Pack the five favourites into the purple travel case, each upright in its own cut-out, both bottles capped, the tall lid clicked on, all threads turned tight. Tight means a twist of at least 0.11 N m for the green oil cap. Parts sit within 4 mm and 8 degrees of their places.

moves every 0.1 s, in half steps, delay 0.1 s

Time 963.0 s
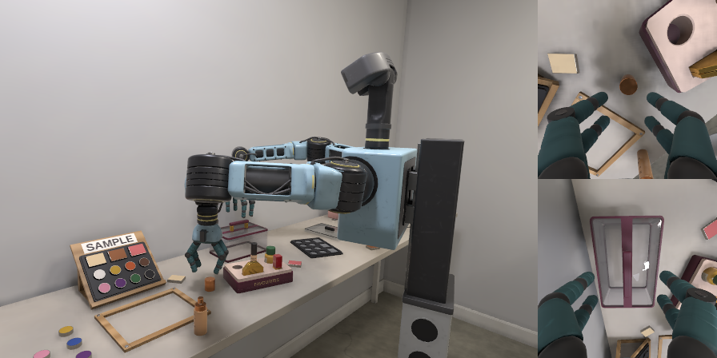C509 R475582573500600500567500426084t518450631i519550631m481550631r481449631e552520577 L459605488500600500599500487050t519533631i519467631m481467631r481533631e474527416

hold
L502500500500502500500
hold
L502498500
hold
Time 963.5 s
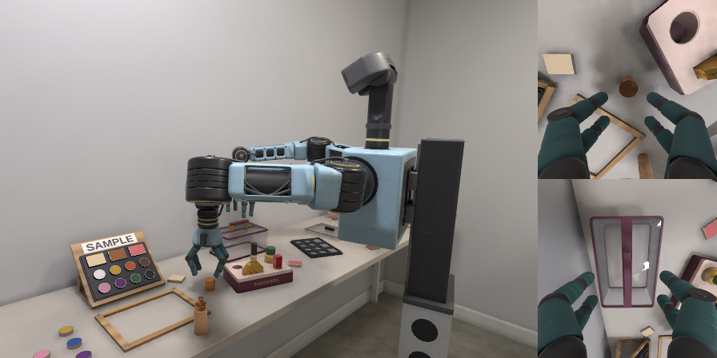C509 R475582573500600500567500426084t518450631i519550631m481550631r481449631e552520577 L459606488500600500599500487050t519533631i519467631m481467631r481533631e474528417

L502508500
L504530501500498500500
L504548501
L504558501
L504548499
L503530497
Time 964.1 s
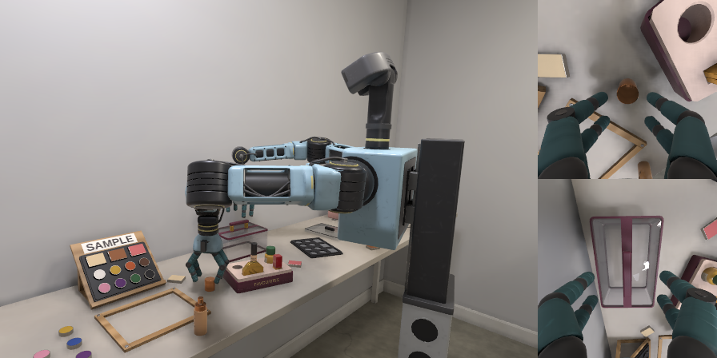C509 R475582573500600500567500426084t518450631i519550631m481550631r481449631e552520577 L460613489500600500599500487050t519533631i519467631m481467631r481533631e474530418

hold
hold
L502500500
hold
Lt500494500i500506500m500506500r500494500
L502502500t500488500i500512500m500512500r500488500
